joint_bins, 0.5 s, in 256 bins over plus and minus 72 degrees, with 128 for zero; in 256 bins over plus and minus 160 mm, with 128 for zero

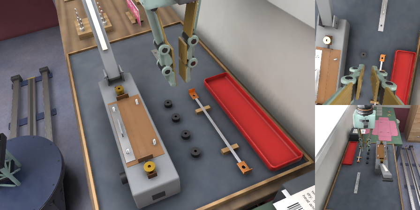R joints 31 44 102 1 35 -123, 703 -402 915, 0 1 -100, 100 1 0, 18. Torso joints 150. Camera 562 -781 1245, 16 67 -72, 94 -34 -11

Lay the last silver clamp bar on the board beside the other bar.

140 122 144 128 118 116 26 128
